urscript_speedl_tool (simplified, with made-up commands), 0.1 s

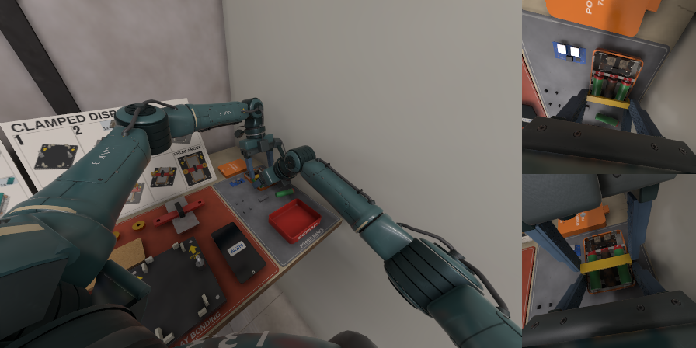R 17 379 494, -39 74 54, 81 -1 59, 79. L 3 349 514, 16 96 -22, 81 0 59, 74. Base. Head 25 36. Camera 396, 0 58 82, 100 0 0

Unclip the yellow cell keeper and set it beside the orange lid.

right: speedl(in_tool([0.000, 0.000, 0.000, 0.00, 0.00, 0.00]), a=5)
right: rq_move(99)
left: speedl(in_tool([-0.012, 0.002, -0.038, 0.00, 0.00, 0.00]), a=5)
left: rq_move(111)
set_base([0.000, 0.000, 0.00])
set_head([0.00, 0.00])
